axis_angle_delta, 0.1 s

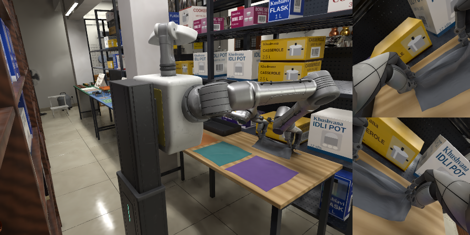R 737 -136 56, 1 0 -100, 100 -3 1, 0, tips 19 51 131, 29 62 136, 7 62 137, -11 54 131. L 742 55 58, 2 0 -100, -100 0 -2, 0, tips 16 -37 134, 25 -51 135, 6 -53 136, -11 -51 131. Base. Camera -399 -779 597, 50 82 -28, 84 -54 -6

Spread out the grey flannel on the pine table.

right position: 0.0 0.1 0.0; thumb: 0.3 2.6 -1.5; index: -0.8 -2.3 -1.0; middle: -0.1 -1.5 -0.8; ring: 0.0 0.0 0.0
left position: 0.0 0.0 0.1; thumb: 0.5 -4.0 -2.0; index: -0.7 2.1 -1.1; middle: 0.0 1.2 -0.7; ring: 0.0 -0.1 0.0
base: 0.0 0.0 0.0
